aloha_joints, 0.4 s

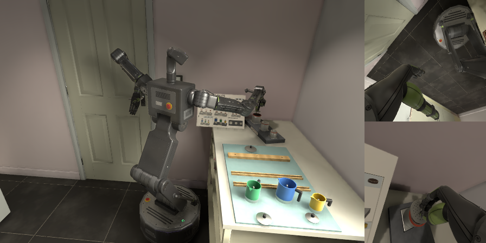R joints 68 45 -48 58 61 -65 4, 660 -410 139, 0 1 -100, 100 1 0, 0, tips 15 39 124, 24 58 126, 6 51 124, -10 43 56, -22 42 51. L joints 16 134 -61 139 115 -70 31, 26 381 161, -88 -37 -30, -21 -25 94, 96, tips 15 12 123, 21 -106 124, 4 -106 125, -13 -107 122, -28 -104 102. Torso joints 457. Base. Camera -1061 -823 785, 75 51 -42, 57 -82 2
[0.288, 2.336, -1.073, 2.421, 2.012, -1.216, 0.541, 1.00, 0.015, 0.012, 0.123, 0.021, -0.106, 0.124, 0.004, -0.106, 0.125, -0.013, -0.107, 0.122, -0.028, -0.104, 0.102, 1.186, 0.786, -0.834, 1.014, 1.056, -1.142, 0.068, 0.00, 0.015, 0.039, 0.124, 0.024, 0.058, 0.126, 0.006, 0.051, 0.124, -0.010, 0.043, 0.056, -0.022, 0.042, 0.051, 0.457, 0.000, 0.000, 0.000]

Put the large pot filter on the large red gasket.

[0.281, 2.326, -1.058, 2.412, 2.017, -1.225, 0.547, 1.00, 0.015, 0.012, 0.123, 0.021, -0.106, 0.124, 0.004, -0.106, 0.125, -0.013, -0.107, 0.122, -0.028, -0.104, 0.102, 1.191, 0.774, -0.835, 0.992, 1.056, -1.137, 0.059, 0.00, 0.019, 0.049, 0.121, 0.022, 0.048, 0.123, 0.006, 0.051, 0.125, -0.010, 0.043, 0.056, -0.021, 0.041, 0.051, 0.457, -0.001, -0.001, -0.002]
